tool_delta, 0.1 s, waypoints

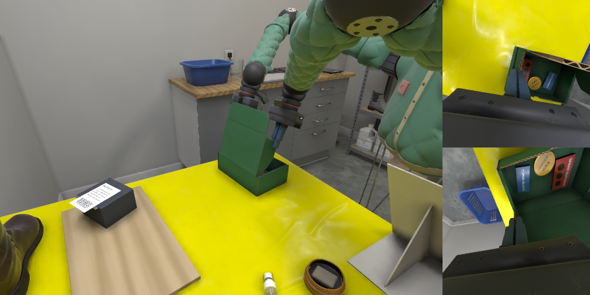R 54 344 898, -33 92 -22, 54 -1 -84, 2. L 173 345 730, -31 92 -23, -61 -1 79, 2. Base. Camera 1267, -1 44 90, 100 1 0

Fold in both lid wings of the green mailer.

R544496521497457502498 L456501521500544500498 B500500500
